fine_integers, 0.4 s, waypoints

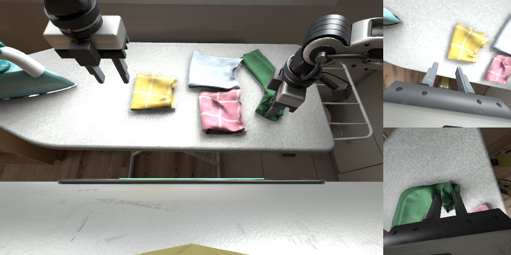R 352 -220 899, 0 0 -100, -93 36 0, 27. L 359 169 1012, 0 0 -100, 0 -100 0, 43. Base. Head 0 66. Camera 99 0 1325, 41 0 -91, 0 -100 0
35184,-21996,89938,17829,-25847,17,2720,35933,16924,101231,-31382,-31,34,4318,0,0,0,4,11501

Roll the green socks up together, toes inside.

35164,-22073,90695,17833,-25831,11,2705,35939,16874,101228,-31361,-37,-71,4318,2,2,-4,4,11492
